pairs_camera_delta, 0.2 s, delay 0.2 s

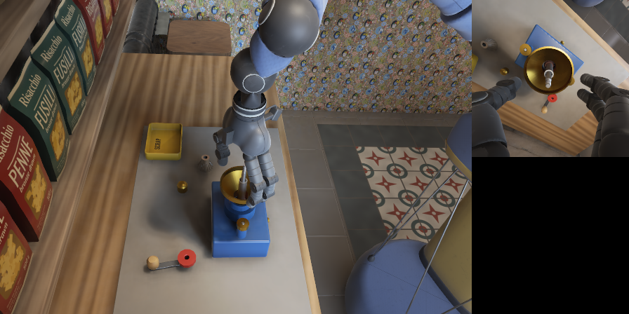R 8 42 835, -8 70 71, 58 61 -54, 103, tips 0 -63 177, 15 63 178, -15 62 178. Camera 843, 7 -69 -72

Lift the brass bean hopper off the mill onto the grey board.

position x=+8 y=+12 z=+27 rotation rx=+0.5 ry=+0.3 rz=-0.3 grip=+1 thumb thumb_x=+0 thumb_y=+0 thumb_z=+0 index index_x=+0 index_y=+0 index_z=+0 middle middle_x=+0 middle_y=+0 middle_z=+0
